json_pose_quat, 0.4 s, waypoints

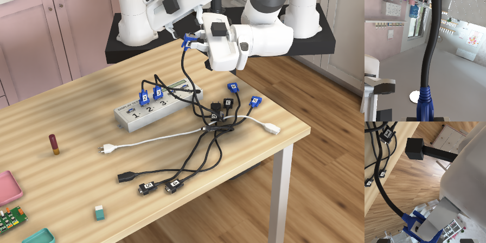R 792 -106 1178, 67 33 -67, 15 82 55, 66. L 829 -89 1155, 20 -97 16, 96 16 -24, 15. Camera 2045 -57 1852, -78 -5 -63, -2 100 -6
{"right": {"position": [0.792, -0.106, 1.178], "rotation": [0.323, 0.174, 0.897, 0.245], "gripper": 0.066}, "left": {"position": [0.829, -0.089, 1.155], "rotation": [0.527, 0.344, 0.548, -0.551], "gripper": 0.015}}

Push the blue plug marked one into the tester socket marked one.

{"right": {"position": [0.777, -0.110, 1.186], "rotation": [0.278, 0.294, 0.889, 0.217]}, "left": {"position": [0.824, -0.089, 1.152], "rotation": [0.549, 0.374, 0.534, -0.523], "gripper": 0.000}}
